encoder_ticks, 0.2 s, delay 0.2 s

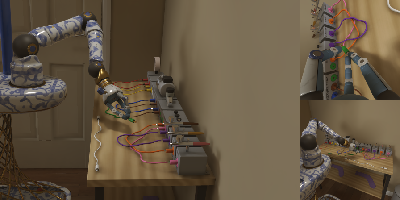R joints -43 70 -64 133 -18 -29 -89, 506 -216 71, 49 -64 -59, -36 47 -80, 17, tips 0 -32 146, -2 3 149, -14 2 148. Torso joints 531. Base. Camera 421 -1585 660, 13 93 -35, 99 -11 6
1556,2846,1315,3564,1848,1723,1039,17,0,-32,146,-2,3,149,-14,2,148,531,0,0,2048

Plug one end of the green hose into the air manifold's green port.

1608,2883,1292,3574,1794,1491,962,16,0,-32,145,-12,0,144,-3,2,144,531,0,0,2048
